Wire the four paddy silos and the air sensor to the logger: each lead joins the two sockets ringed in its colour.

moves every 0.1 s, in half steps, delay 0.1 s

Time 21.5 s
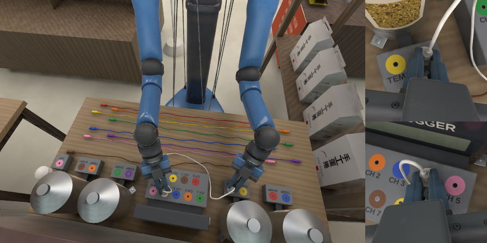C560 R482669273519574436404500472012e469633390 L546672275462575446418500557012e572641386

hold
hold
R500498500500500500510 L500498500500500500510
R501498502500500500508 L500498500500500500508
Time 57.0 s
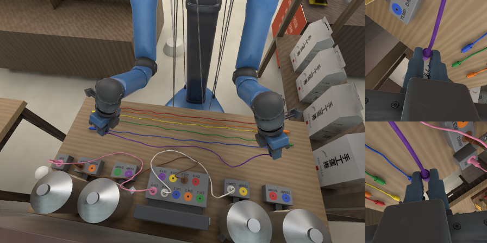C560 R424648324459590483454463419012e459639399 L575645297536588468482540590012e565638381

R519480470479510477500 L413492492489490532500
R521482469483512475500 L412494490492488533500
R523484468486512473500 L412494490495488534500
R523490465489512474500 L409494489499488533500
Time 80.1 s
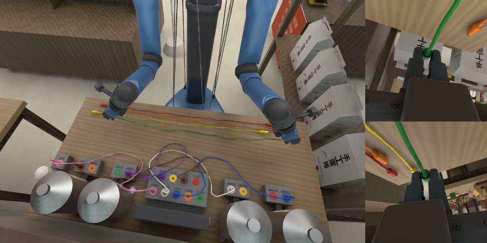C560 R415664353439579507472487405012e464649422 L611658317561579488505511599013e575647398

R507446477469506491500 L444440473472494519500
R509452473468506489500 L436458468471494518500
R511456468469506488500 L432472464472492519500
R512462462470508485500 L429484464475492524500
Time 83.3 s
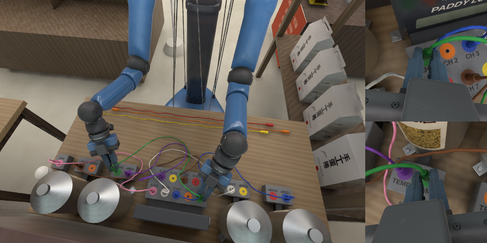C560 R434666293519574436404500471012e451640403 L516663267461574445418500557013e559633375

R500500500
hold
hold
hold
hold
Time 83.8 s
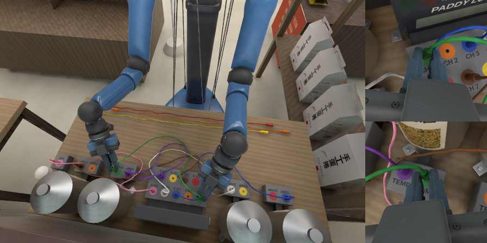C560 R434666293519574436404500471012e451640403 L516663267461574445418500557013e559633375

hold
hold
hold
hold
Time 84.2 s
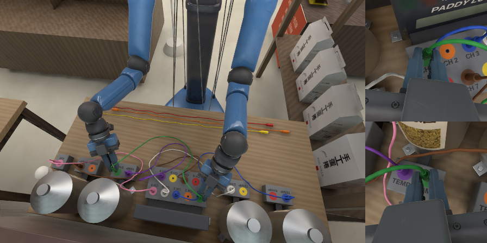C560 R434666293519574436404500471012e451640403 L516663267461574445418500557013e559633375

hold
hold
hold
hold
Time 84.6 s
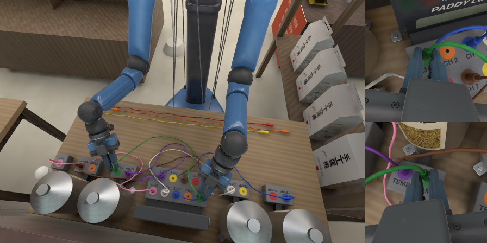C560 R434666293519574436404500471012e451640403 L516663267461574445418500557013e559633375

hold
hold
hold
hold
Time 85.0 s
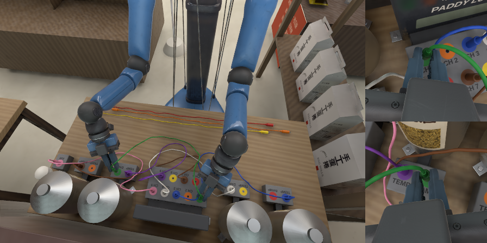C560 R434666293519574436404500471012e451640403 L516663267461574445418500557013e559633375

hold
hold
hold
hold
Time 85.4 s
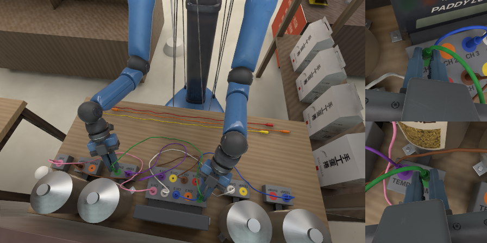C560 R434666293519574436404500471012e451640403 L516663267461574445418500557013e559633375

hold
hold
R500510500 L498512501
R497522499501500502500 L497522502
R498526501 L499526503
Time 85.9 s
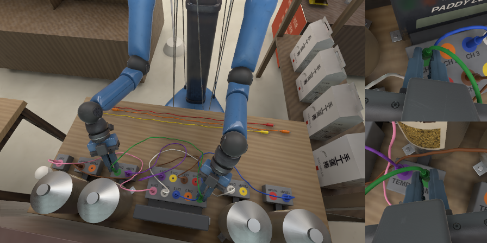C560 R434668293519574436404500471012e451640403 L515665267461574445418500557013e559633376

R500524500 L501524502
R500532500 L501534502
R498544501 L500546500
R500542500 L500542500
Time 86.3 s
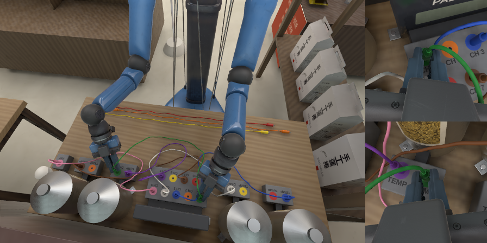C560 R434671293519573435404499471012e452640404 L515668267461573444418500557013e560634376

R500534500 L501536502507500496500
R500512500 L501518502
R500494500 L499500503
R500492500 L498498501
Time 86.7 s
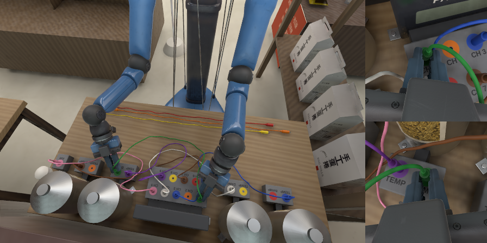C560 R434672293519573434404499471012e452640405 L515669267460572443418500557013e560634377

R499494498
L500500500
hold
hold
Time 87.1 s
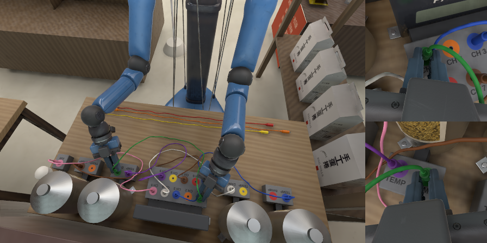C560 R434672293519575437404500471012e451640404 L515669267462574445418500557013e559634376

R500496500500500500510 L498500501500500500510
R500498500500500500508 L498498501500500500507
hold
hold
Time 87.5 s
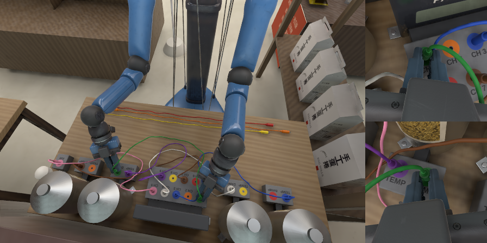C560 R434671293519575437404500471022e451640403 L515669267462574445418500557013e559634376

hold
R499498505 L502496503
R494482518 L511480514
R491464531502498503500 L522460529501500497500
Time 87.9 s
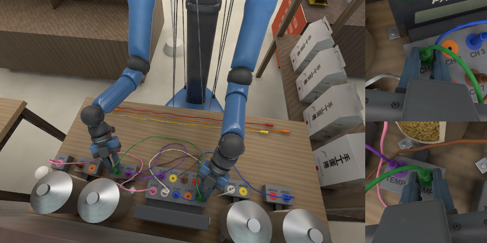C560 R433671294519575437404500471020e451640405 L515668268462574445418500557020e560634377

R492444540508494509500 L526440538504506488500
R490432541514490515500 L527426540509512480500
R490432534516486518500 L523424535511514475500
R492438529520484521500 L523430530511516472500
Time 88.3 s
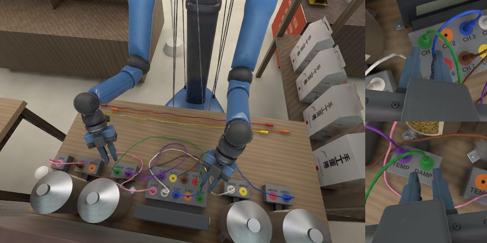C560 R431658302516581443406494466020e450639403 L521654276467580450422506562020e560634377

R492442529521484523500 L531442535513518471500
R487446533522484524500 L542456542515516470500
R481454542518484526500 L554472547515516470500
R474464551514484527500 L559484551512518469500
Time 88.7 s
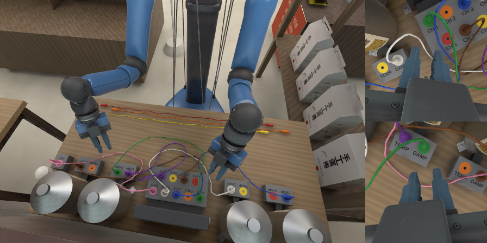C560 R429647308508589456412486455020e449636398 L527643283478589460431515571020e559631373

R470480555508484528500 L563496553503518470500
R468492555501486529500 L565504554494516471500
R469498554501488532500 L564508555489514470500
R470502551505488532500 L559508551489514470500
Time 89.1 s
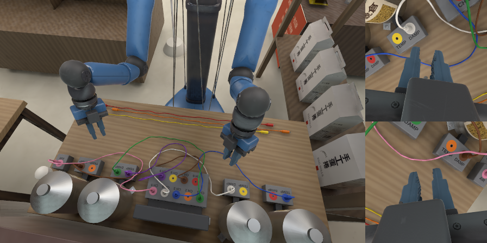C560 R423642320493592461423471444020e450638401 L541642294493593464445527579020e561635378

R471506548510488532500 L557510547492514467500
R470508546513490529500 L555510544494514466500
R470510544515490528500 L551510542498514466500
R470510544517490527500 L550508540501512467500
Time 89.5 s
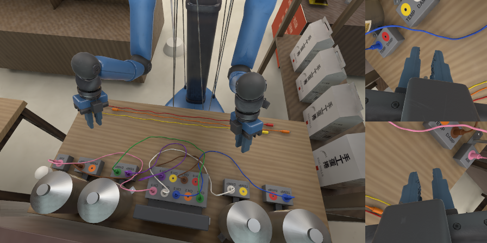C560 R415643332473590466439457434020e454643409 L555644306513589456465546582020e564644392

R471508545520490525500 L548508541503510466500
R471508545523490526500 L548508541505510466500
R470508544523490523500 L549508538508510467500
R470508544524490520500 L550510540511510468500
